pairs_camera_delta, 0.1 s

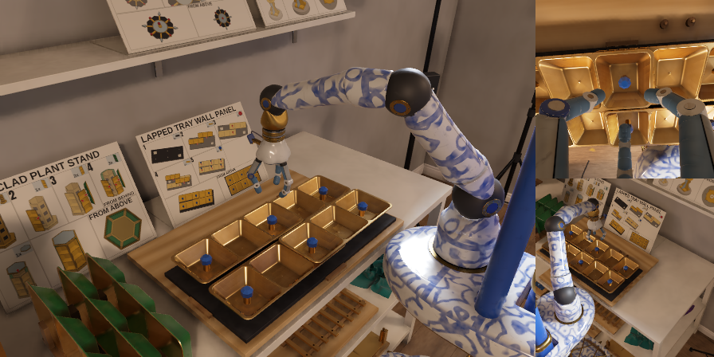R 13 23 1204, -1 86 51, 98 -10 19, 59, tips 0 -38 147, 33 19 147, -33 19 146. Base. Camera 810, 1 -87 -50

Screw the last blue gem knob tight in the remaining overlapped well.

position x=+0 y=-19 z=-11 rotation rx=+0.1 ry=-13.0 rz=-7.4 thumb thumb_x=+0 thumb_y=+0 thumb_z=+0 index index_x=+0 index_y=+0 index_z=+0 middle middle_x=+0 middle_y=+0 middle_z=+0 | base forward=+0 left=+0 turn_left=+0.0
